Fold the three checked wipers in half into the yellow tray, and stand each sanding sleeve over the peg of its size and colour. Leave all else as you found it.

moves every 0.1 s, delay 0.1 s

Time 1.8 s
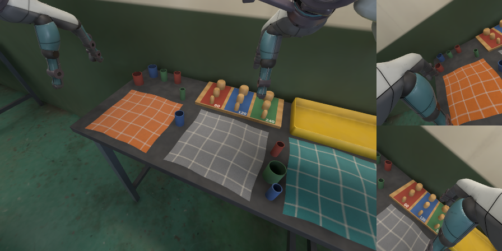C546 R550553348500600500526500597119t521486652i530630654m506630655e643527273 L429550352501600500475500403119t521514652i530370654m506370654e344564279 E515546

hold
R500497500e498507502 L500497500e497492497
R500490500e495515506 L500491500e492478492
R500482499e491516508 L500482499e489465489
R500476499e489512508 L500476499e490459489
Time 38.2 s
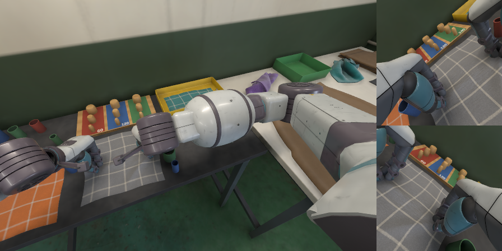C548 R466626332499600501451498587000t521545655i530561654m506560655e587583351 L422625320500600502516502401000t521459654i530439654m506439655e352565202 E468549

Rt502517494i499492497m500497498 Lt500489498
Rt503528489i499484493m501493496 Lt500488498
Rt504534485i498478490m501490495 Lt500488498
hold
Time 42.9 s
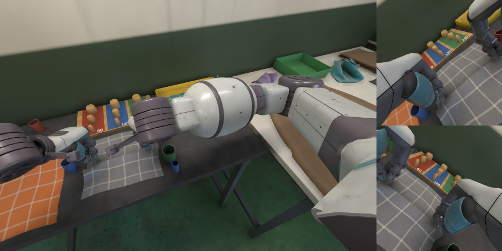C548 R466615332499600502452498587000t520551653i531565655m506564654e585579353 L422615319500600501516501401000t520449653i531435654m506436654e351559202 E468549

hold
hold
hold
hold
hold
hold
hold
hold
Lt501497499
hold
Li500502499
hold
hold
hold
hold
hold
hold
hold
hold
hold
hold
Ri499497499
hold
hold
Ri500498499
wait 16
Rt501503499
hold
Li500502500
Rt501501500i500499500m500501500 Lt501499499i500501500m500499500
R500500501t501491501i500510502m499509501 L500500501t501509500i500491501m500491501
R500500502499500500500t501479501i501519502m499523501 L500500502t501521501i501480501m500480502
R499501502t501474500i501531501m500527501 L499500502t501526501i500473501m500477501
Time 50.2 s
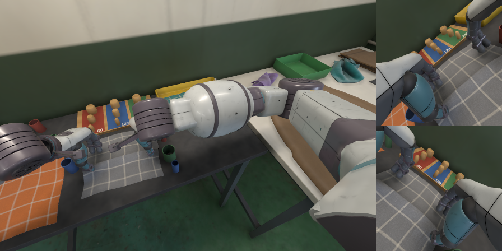C548 R465621335500600500452500587051t521522653i530594655m506593654e586581352 L421621322500600499516499401051t521477653i530406655m506406654e352562205 E468549

R500509500e501501499 L500508500e500500500
R500509501e502500500 L500508500
R500508500 L500507500
R500507500499500500500 L500507499
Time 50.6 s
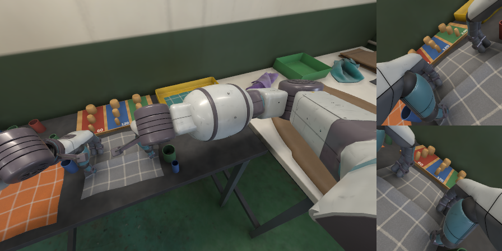C548 R465624335500600500452500587051t521522653i530594655m506593654e586581351 L421624322500600499516499401051t521477653i530406655m506406654e352563205 E468549

R499505500 L500504500
R500504500 L500503500
hold
hold
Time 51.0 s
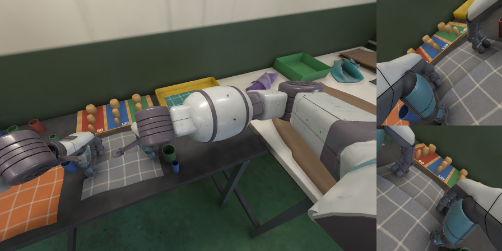C548 R465626336500600500452500587051t521523653i530594655m506594654e586582351 L421625323500600500516500401051t521477653i530406655m506406654e352564205 E468549

hold
Li499500500
Rt501503500i500496500m500497500 Lt500496500i500503500m500503500
Rt501505500i500495500m500495500 Lt500495500i500505500m500505500
R499502500499500499500i500495500 Lt500495500
Rt500504500i500494500m501500500 Lt500496500i500505500m500505500
Rt500503500i500494500m500501500 Lt500496500i500505500m500505500
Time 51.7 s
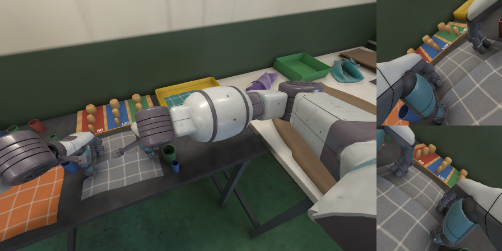C548 R464626336500600500452501588043t522527653i530589655m505592654e586582351 L421625323500600500516500401044t521474653i530411655m506409655e352564205 E468549

Rt500503500 Lt500495500i500505500m500505500
Rt500503500i500493499 Lt500495500i500505500m500506500
Rt500503500i500492499 Lt500495500i500505500m500506500
Rt500503500 Lt500495500i500505500m500501500
